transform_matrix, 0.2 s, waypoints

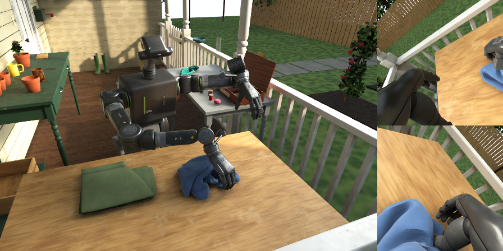R 651 40 27, 0 0 -100, 98 22 0, 31, tips 15 24 124, 21 70 125, 4 71 125, -12 71 122, -27 73 109. L 527 258 248, 0 0 -100, -100 0 0, 96, tips 15 12 123, 21 -106 124, 4 -106 125, -13 -107 122, -28 -104 102. Base. Camera 1219 -529 756, -72 49 -50, 56 83 0
right matrix: -0.221 0.975 -0.001 0.651 0.975 0.221 -0.001 0.040 -0.001 -0.001 -1.000 0.027; gripper: 0.031; thumb: 0.015 0.024 0.124; index: 0.021 0.070 0.125; middle: 0.004 0.071 0.125; ring: -0.012 0.071 0.122; little: -0.027 0.073 0.109
left matrix: 0.000 -1.000 -0.003 0.527 -1.000 0.000 -0.001 0.258 0.001 0.003 -1.000 0.248; gripper: 0.096; thumb: 0.015 0.012 0.123; index: 0.021 -0.106 0.124; middle: 0.004 -0.106 0.125; ring: -0.013 -0.107 0.122; little: -0.028 -0.104 0.102
base: 0.000 0.000 0.000

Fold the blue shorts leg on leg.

right matrix: -0.222 0.975 -0.002 0.646 0.975 0.222 -0.001 0.039 0.000 -0.002 -1.000 0.026; gripper: 0.032; thumb: 0.016 0.023 0.124
left matrix: 0.000 -1.000 -0.003 0.527 -1.000 0.000 -0.001 0.257 0.001 0.003 -1.000 0.249
